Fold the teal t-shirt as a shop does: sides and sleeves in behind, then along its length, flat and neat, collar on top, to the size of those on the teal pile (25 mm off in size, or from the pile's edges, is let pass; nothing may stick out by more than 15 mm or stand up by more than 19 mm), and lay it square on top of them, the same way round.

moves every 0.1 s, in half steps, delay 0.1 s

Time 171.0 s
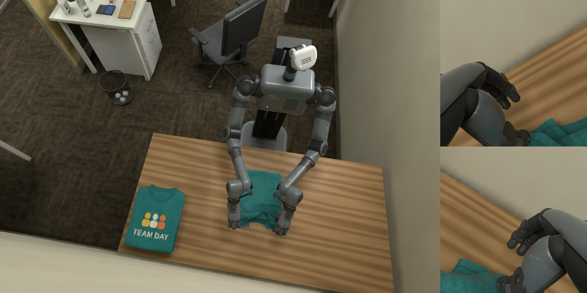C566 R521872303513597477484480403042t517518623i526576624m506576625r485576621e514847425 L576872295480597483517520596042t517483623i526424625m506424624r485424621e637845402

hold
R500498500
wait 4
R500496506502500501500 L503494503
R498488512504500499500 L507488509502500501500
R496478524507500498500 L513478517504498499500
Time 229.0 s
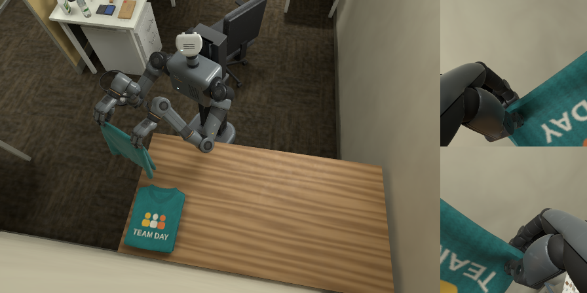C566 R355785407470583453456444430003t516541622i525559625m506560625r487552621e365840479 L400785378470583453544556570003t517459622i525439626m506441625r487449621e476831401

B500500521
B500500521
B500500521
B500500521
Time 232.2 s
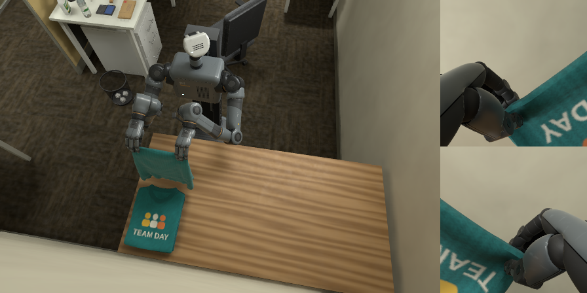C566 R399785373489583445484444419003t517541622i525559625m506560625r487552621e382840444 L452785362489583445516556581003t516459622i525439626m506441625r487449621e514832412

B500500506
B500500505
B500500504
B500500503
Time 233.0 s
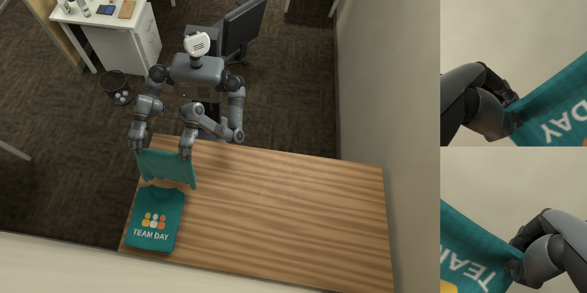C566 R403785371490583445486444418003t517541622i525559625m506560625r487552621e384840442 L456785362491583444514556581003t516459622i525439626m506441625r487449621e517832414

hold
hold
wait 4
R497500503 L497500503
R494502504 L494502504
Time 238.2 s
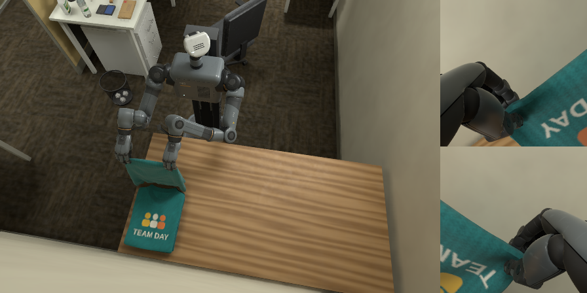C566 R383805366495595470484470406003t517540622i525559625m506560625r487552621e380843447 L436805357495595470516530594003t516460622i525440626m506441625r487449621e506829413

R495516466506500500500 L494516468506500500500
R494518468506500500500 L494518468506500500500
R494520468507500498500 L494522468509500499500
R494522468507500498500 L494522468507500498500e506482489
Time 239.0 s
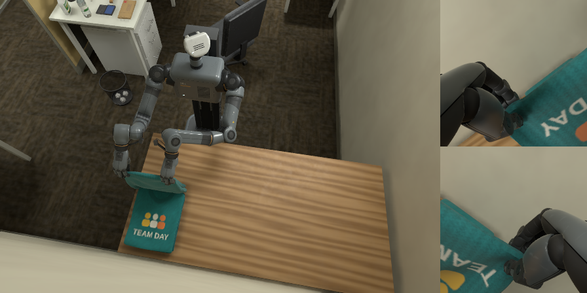C566 R380814352497598481483481403003t517540622i525559625m506560625r487552621e381839443 L434814343497598482517519597003t516460622i525440625m506441625r487449621e505823411

R495524473506500500500 L495526473506500500500
R495522477507500498500 L497522478506500500500
R498518482504500499500 L497518484504500499500
R500512489502500501500 L498512489
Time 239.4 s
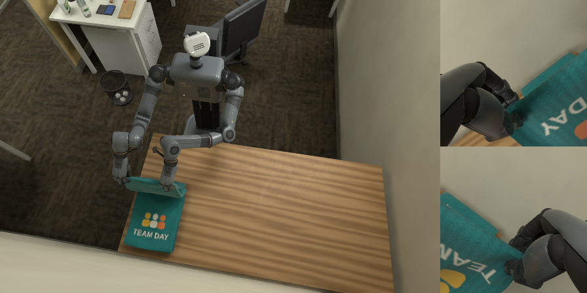C566 R379820346497599487483487402003t517540622i525559625m506560625r487552621e381837441 L433820337498599487517513598003t516460622i525440625m506441625r487449621e503821410

R499506496 L498506493502500501500
hold
R500500500
R500500500501500498500
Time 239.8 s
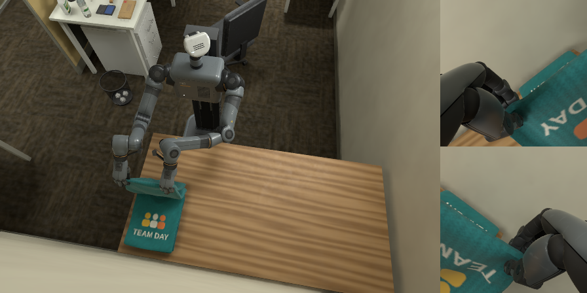C566 R379822345497599488483488402003t517540622i525559625m506560625r487552621e382836441 L432822335498599489517512598003t516460622i525440625m506441625r487449621e503821410

hold
hold
hold
hold
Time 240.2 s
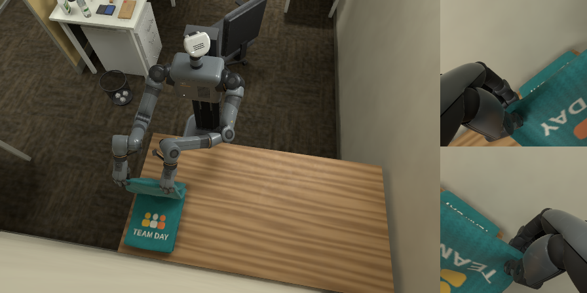C566 R379822345498599488483488402003t517540622i525559625m506559625r487552621e382836440 L432822335498599489517512598003t516460622i525440625m506441625r487449621e503821410

hold
R503500497 L503502499
R505502493 L505504493
R507506487 L507506486
R509510482 L509508480498500499500
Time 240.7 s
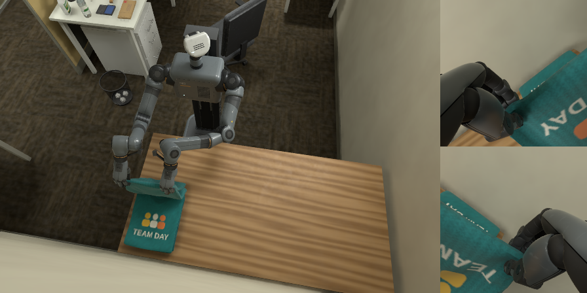C566 R380822344498599488483488402003t517540622i525559625m506559625r487552621e382836440 L433822335498599489517512598003t516460622i525440625m506441625r487449621e503821410

R511514474 L511514476
R513516470497500501500 L512518472498500499500
R511518470 L511518470497500501500
R506520470 L508520471497500501500
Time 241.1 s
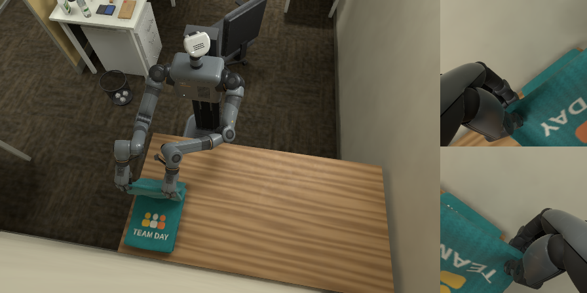C566 R382825339498599488483487402003t517540622i525559625m506559625r487552621e384835439 L435825330498599488517513598003t516460622i525440625m506441625r487449621e504821410

R504520472498500499500 L504520472497500501500
R501522473496500501500 L501520473
R501522473 L499522472496500501500
R501524473 L499524472
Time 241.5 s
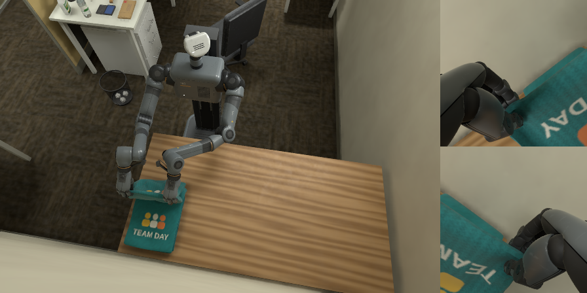C566 R383829332497599486484486402003t517540622i525559625m506559625r487552621e385834437 L436830323498599486517514598003t516460622i525440625m506441625r487449621e503821410

R499522472498500499500 L499524472
R499524472496500501500 L499524472498500499500
R498522476 L500520477
R498518482 L498516482497500501500
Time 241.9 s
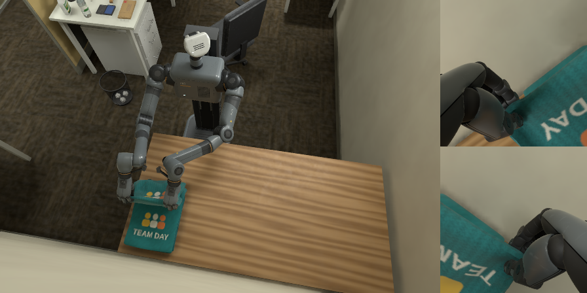C566 R383835326497599484484484403003t517540622i525559625m506559625r487552621e387833436 L436835317498599484517516597003t516460622i525440625m506441625r487449621e501820410

R500510489498500499500 L498512489497500501500
R500506494 L500508494
hold
L500500500
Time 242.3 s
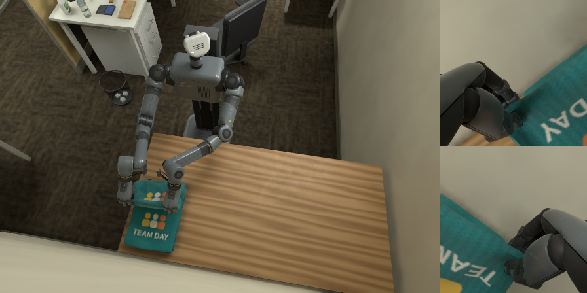C566 R382838323497599483484483403003t517540622i525559625m506559625r487552621e387832435 L436838314497599483517517597003t516460622i525440625m506441625r487449621e500819410

R500500500
hold
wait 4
R499500504 L499500502 B501500502
R494500511500502500500 L495500507 B503500504
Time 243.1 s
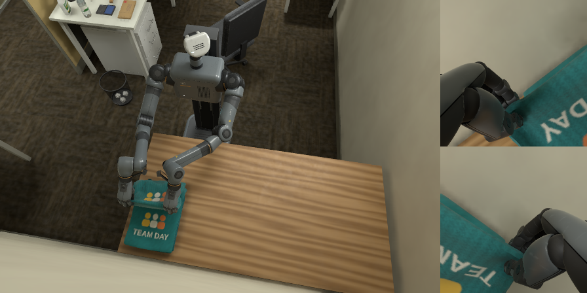C566 R382838322497599483484483403003t517540622i525559625m506559625r487552621e387832435 L436838314497599483517517597003t516460622i525440625m506441625r487449621e500819410

R492500516 L493500513 B505500507
R491500518 L490500518500502500500 B508500511
R489500526500502500500 L488500521 B510500514
R485500531500504500500 L482500526500504500500 B511500516
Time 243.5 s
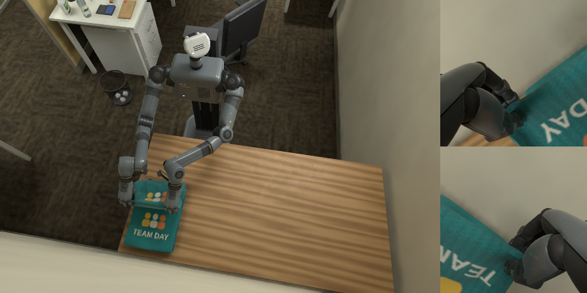C566 R384838322497598483484483403003t517540622i525559625m506559625r487552621e387835434 L437838314498598483516517597003t516460622i525440625m506441625r487449621e501821409

R476500538502504501500 L475500529500506500500 B513500517
R468498544502506501500 L466498535500506500500 B514500519
R462500546500506500500 L461498537500506500500 B515500520
R459502549500506500500 L459500538500506500500 B515500521
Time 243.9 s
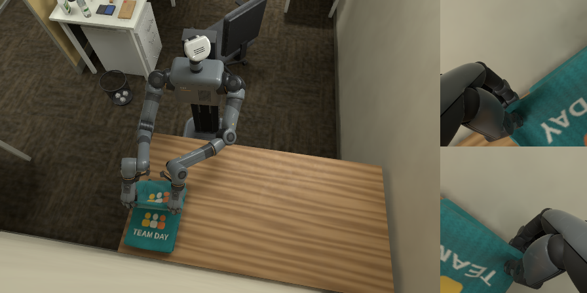C566 R387838321497598483486483403003t517540622i525559625m506559625r487552621e387840429 L441838313498598482514518597003t516460622i525440625m506441625r487449621e505823407

R459498551502506501500 L457498538500506500500e492504504 B516500521
R459498551502508501500 L457498538502508501500 B515500520
R455500548500508500500 L456498535502508501500 B514500519
R456500546501508498500 L454500535500508500500 B513500517
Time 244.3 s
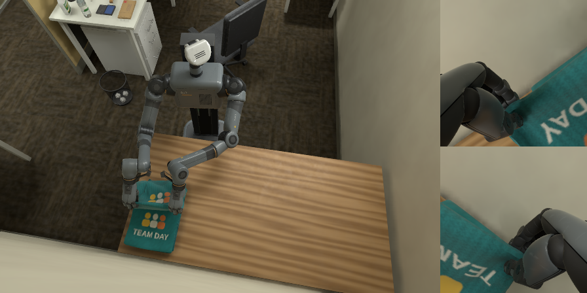C566 R388838320497598483487482402003t517540622i525559625m506559625r487552621e386846425 L442838313498598483513518598003t516460622i525440625m506441625r487449621e509825404

R459498545501506498500 L454498533500508500500 B512500516
R463500540502506501500 L461500526500506500500 B510500513
R465500532502506501500 L465498521500506500500 B508500511
R470498525500506500500 L471498517 B506500508
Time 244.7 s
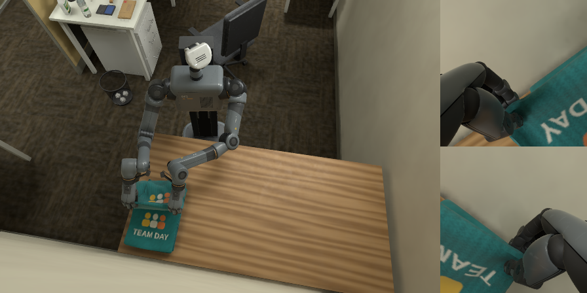C566 R388838320498598483487483402003t517540622i525559625m506559625r487552621e385850422 L441839313498598483514517598003t516460622i525440625m506441625r487449621e509826402

R476498519500504500500 L474498512500504500500 B504500505
R478500515502504501500 L476498508500504500500
R481498512 L480498508500504500500 B501500499
R488498511500502500500 L488498509 B502500497
